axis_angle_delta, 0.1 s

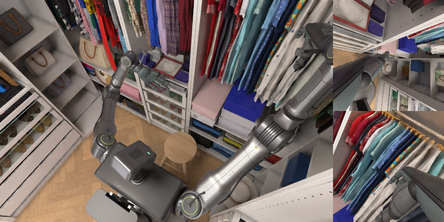R 687 -338 1587, 35 12 -93, 87 33 37, 70, tips 18 -5 149, 18 114 149, 7 52 88, -12 48 79, -25 47 71. L 532 187 1202, -44 -88 -19, -62 15 77, 36, tips 66 -123 88, 32 -171 115, 5 -182 121, -21 -172 116, -47 -144 104. Camera -23 -242 2107, 42 31 -86, 52 -85 -5

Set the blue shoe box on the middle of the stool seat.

right position: 1.9 3.5 -2.8; rotation: -0.18 -0.68 0.71 14.1; gripper: 6.6; thumb: 0.0 0.3 0.0; index: 0.0 -0.4 0.0; middle: 0.0 0.0 0.1; ring: 0.0 0.0 0.0; little: 0.1 0.0 0.0
left position: 0.4 -3.3 -2.0; rotation: -0.69 0.33 -0.64 9.3; gripper: 3.6; index: 0.0 0.0 0.0; middle: 0.0 0.0 0.0; ring: 0.0 0.0 0.0; little: -0.1 -0.2 -0.3
